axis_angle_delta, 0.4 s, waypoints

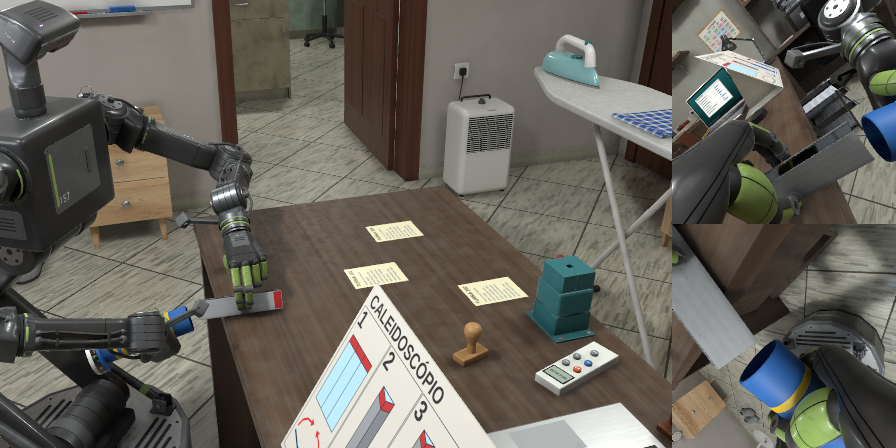R 330 -132 -10, -60 80 -3, 25 15 -96, 14, tips 16 32 122, 21 62 123, 4 61 122, -12 59 119, -28 72 109. L 487 -71 23, 20 -29 -94, -51 79 -35, 29, tips 15 -25 124, 24 -69 125, 6 -70 125, -10 -40 63, -21 -39 57. Base. Camera 991 -1218 796, -23 87 -44, 97 26 0

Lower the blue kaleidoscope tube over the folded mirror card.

right position: 0.2 0.4 0.2; rotation: -0.57 -0.82 0.00 0.4; gripper: 0.0; thumb: 0.3 1.8 -0.6; index: -0.1 -1.1 -0.3; ring: 0.0 -0.1 0.0; little: 0.1 -0.2 0.0
left position: 0.0 0.1 -0.1; gripper: 1.2; thumb: 0.0 -0.4 -0.1; index: 0.0 0.2 0.0; middle: 0.0 0.3 -0.1; ring: 0.0 -0.1 -0.1; little: 0.0 0.0 -0.1
base: 0.0 0.0 0.0
